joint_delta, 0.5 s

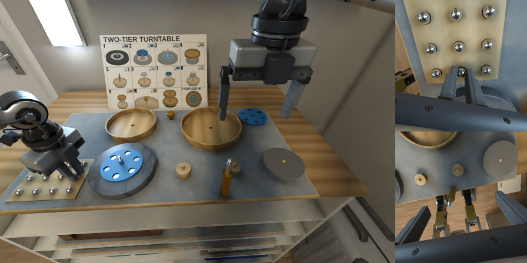R joints 111 37 -86 107 -69 101 -107, 385 -124 237, 0 0 -100, 0 -100 0, 110. L joints 109 64 -124 108 -87 71 -66, 411 315 30, 0 0 -100, 95 -30 0, 15. Torso joints 391. Base. Camera 124 -4 422, 75 -4 -66, -5 -100 0

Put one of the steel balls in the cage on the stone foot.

L533412562502563559578495
